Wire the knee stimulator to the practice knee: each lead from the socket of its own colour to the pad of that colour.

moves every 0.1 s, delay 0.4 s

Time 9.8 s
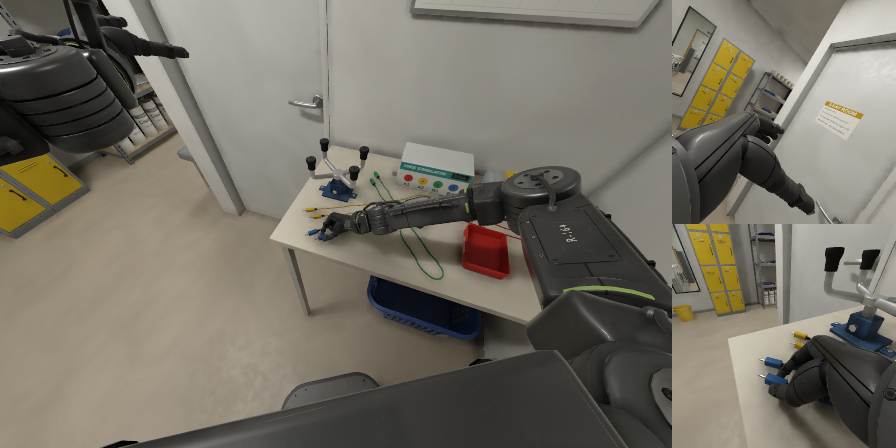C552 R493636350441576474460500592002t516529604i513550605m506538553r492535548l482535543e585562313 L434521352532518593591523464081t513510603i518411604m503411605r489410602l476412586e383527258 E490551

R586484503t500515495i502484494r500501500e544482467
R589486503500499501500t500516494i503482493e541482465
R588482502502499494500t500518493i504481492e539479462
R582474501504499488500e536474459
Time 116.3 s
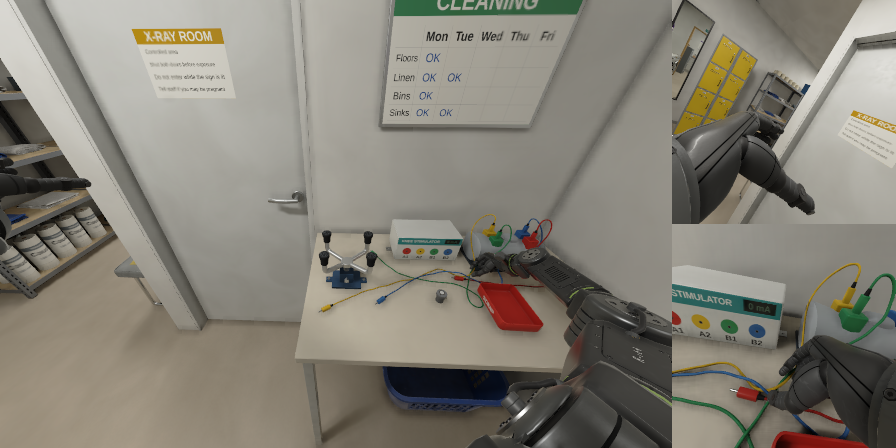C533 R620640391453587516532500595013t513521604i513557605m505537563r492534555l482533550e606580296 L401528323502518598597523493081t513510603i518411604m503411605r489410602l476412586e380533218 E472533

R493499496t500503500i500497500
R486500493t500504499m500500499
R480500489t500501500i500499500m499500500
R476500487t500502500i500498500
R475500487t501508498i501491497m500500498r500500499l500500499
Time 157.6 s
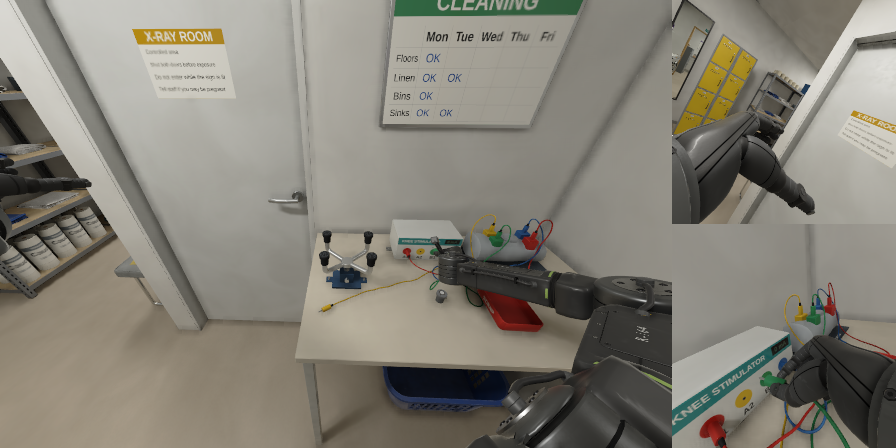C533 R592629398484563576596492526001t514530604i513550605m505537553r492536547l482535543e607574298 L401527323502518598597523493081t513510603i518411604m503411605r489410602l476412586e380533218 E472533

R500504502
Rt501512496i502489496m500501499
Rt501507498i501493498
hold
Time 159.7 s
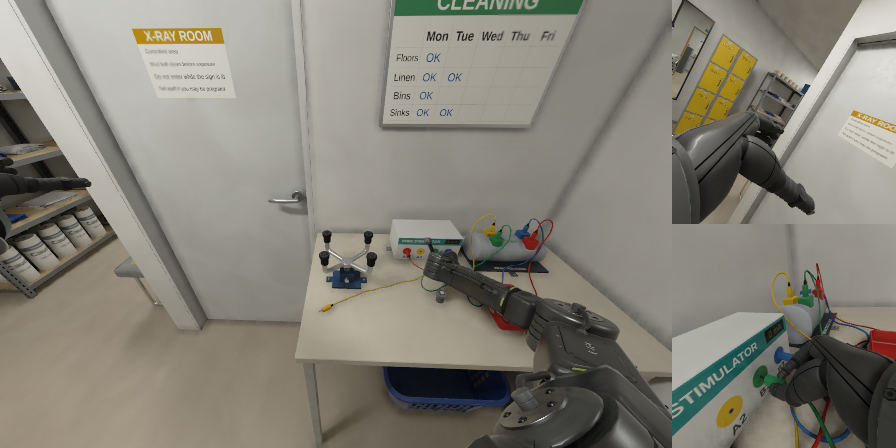C533 R595638407494565576599494513002t515529604i513550605m505538552r492536547l482535543e597590302 L401527323502518598597523493081t513510603i518411604m503411605r489410602l476412586e380533218 E472533

Rt500513495i502487495
Rt500511496i502489496
R500499499t500503499i501496499
Rt500499500i500501500
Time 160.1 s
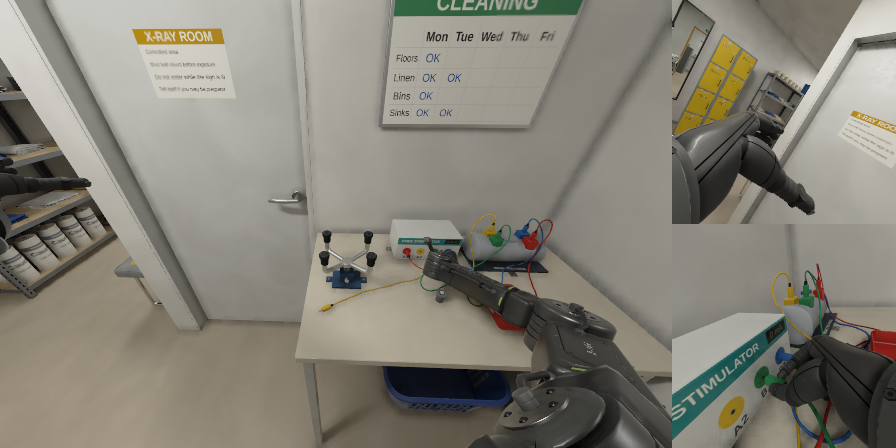C533 R595638407494564576599494513002t515530604i513550605m505538552r492536547l482535543e597590303 L401527323502518598597523493081t513510603i518411604m503411605r489410602l476412586e380533218 E472533

R500499498t500499500i500502500
R500499498499501501500t500498500i500502500
R501500497493503503500t500498500i499502500
R501501495486506506500t500497500i500503500m500500502r500500501l500500501
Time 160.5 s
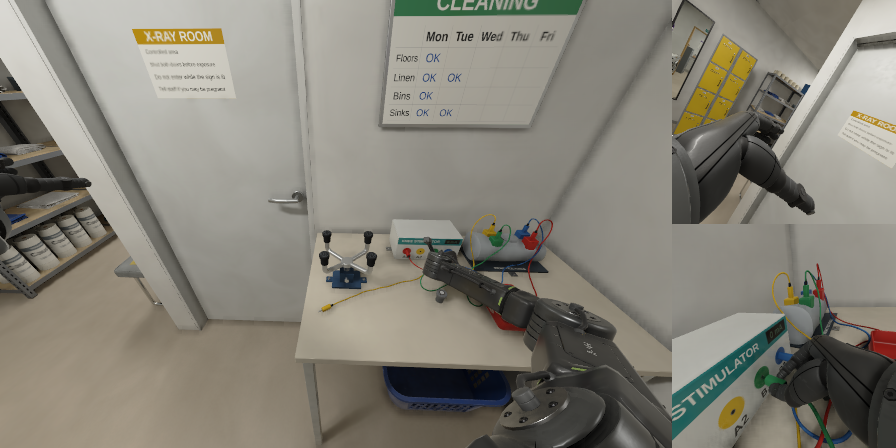C533 R595638407494564576599494513003t515529604i513551605m505538552r492536547l482535543e597590303 L401527323502518598597523493081t513510603i518411604m503411605r489410602l476412586e380533218 E472533

R501502495480507509500t499498500i500502500m500500503r500499503l500499503
R500503494477509510500t498498500i500501500m500499506l500498505
R499503494476509511500m500497505r500499505l500499503
R499503494477508510500t499502500i500497500m500499507r500499506l501499505
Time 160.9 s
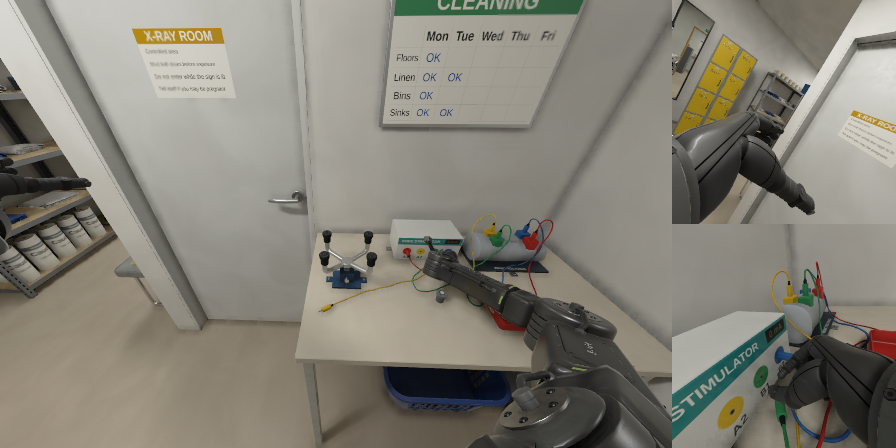C533 R595638406494568573599497511007t515526604i513553605m505538553r492536547l482535543e597589303 L401527323502518598597523493081t513510603i518411604m503411605r489410602l476412586e380533218 E472533

R499501496483506508500t499504500i500495500
Rt499504500i500495500
Rt499504500i500494500
Rt500504500i501494500
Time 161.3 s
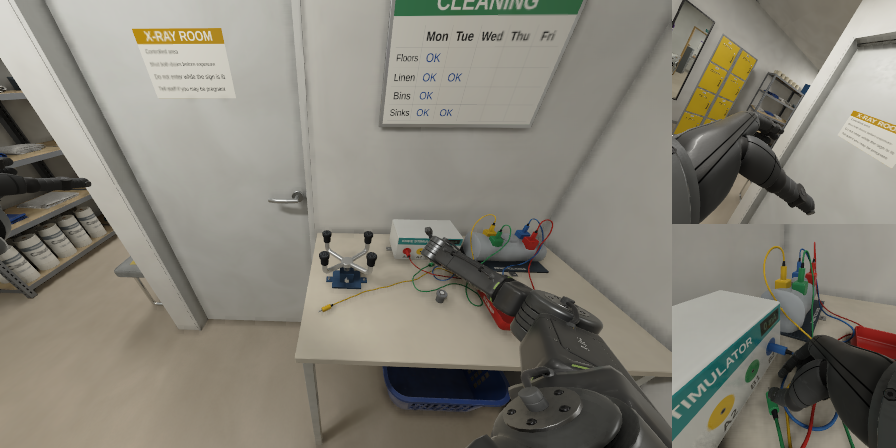C533 R595640404492583555600509500007t513525604i513554605m506536560r492534553l482533548e593589307 L401527323502518598597523493081t513510603i518411604m503411605r489410602l476412586e380533218 E472533

Rt500504500i501494500
Rt500504500i501495499
Rt500504500
R500499499500500500500t500504500
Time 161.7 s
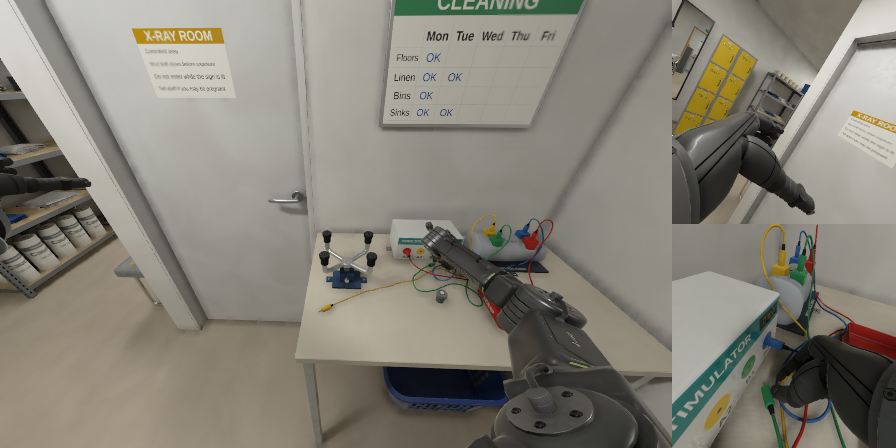C533 R595641404490587548599513496000t512530604i513547606m506537563r492534555l482533550e590589309 L401527323502518598597523493081t513510603i518411604m503411605r489410602l476412586e380533218 E472533

Rt500503499i500496499
Rt501504498i501494498m500500497r500500498l500500498
Rt501504498
Rm500500497r500500497l500500498
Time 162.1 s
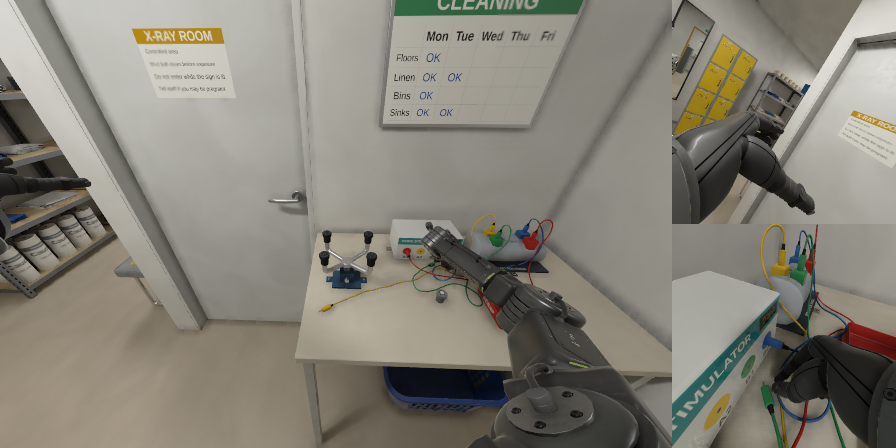C533 R595641404490587548599513496000t512533605i514544605m506537563r492534555l482533550e590589310 L401527323502518598597523493081t513510603i518411604m503411605r489410602l476412586e380533218 E472533

R500499500m500500497l500500498
R499499502r500500498
R499499504r500501499l500501499
R499499506l500501499
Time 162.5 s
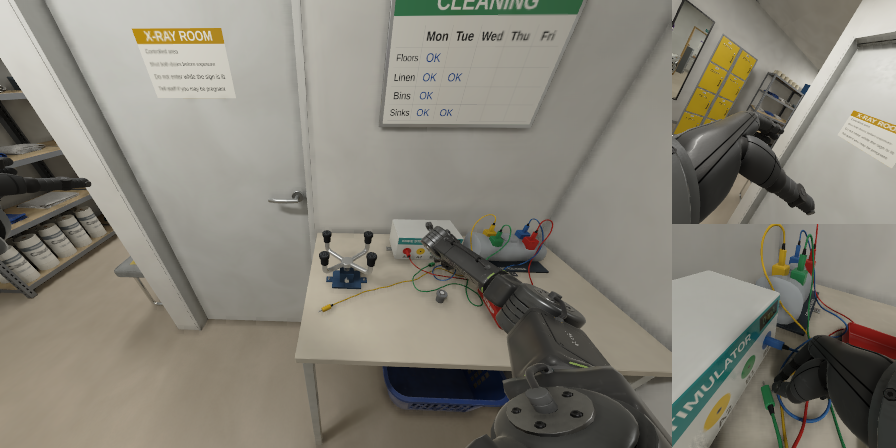C533 R595641404490587548599513496000t513533604i514542605m506537560r492534553l482533548e590589310 L401527323502518598597523493081t513510603i518411604m503411605r489410602l476412586e380533218 E472533

R499499507t500504499
R499500507
R499500506
R499500506i501496499r500500499
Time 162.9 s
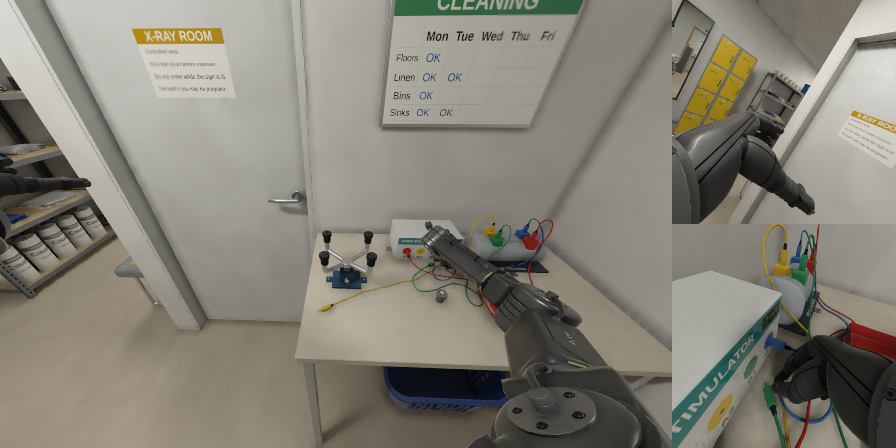C533 R595641405490587547599514496000t513533604i514542605m506537558r492535551l482533547e589589311 L401527323502518598597523493081t513510603i518411604m503411605r489410602l476412586e380533218 E472533

R499499505
R499499504
R499499503
hold
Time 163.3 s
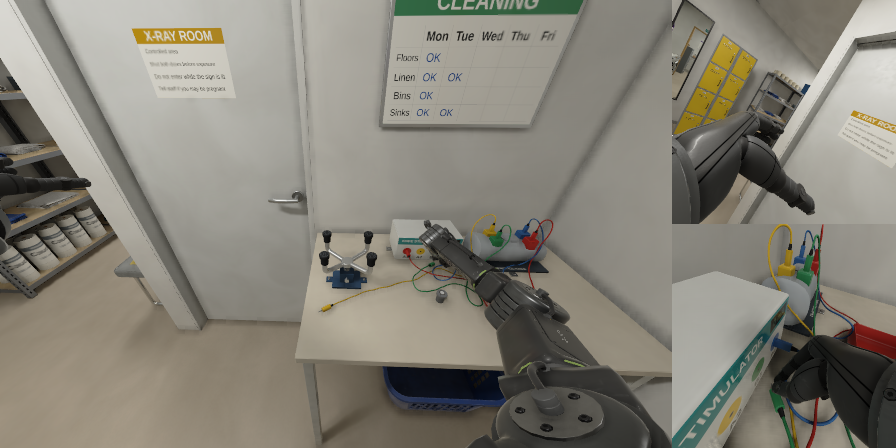C533 R595641408490587547599513496000t512533604i515543605m506537557r492535551l482534546e586590313 L401527323502518598597523493081t513510603i518411604m503411605r489410602l476412586e380533218 E472533

hold
hold
R500499498
Rt500504498
